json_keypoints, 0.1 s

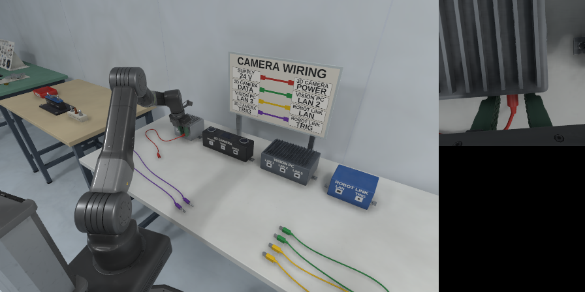R 748 113 50, 19 -5 -98, -27 -96 0, 29. Base. Camera -287 -492 727, 78 30 -54, 35 -94 -2
{"arm": {"points": [726.0, 119.0, 167.4, 754.9, 136.1, 49.7, 741.9, 89.3, 49.7]}, "base": [0.0, 0.0, 0.000]}

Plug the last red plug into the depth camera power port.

{"arm": {"points": [725.0, 118.6, 169.4, 754.0, 135.9, 51.7, 741.0, 89.1, 51.7]}, "base": [0.0, 0.1, 0.000]}
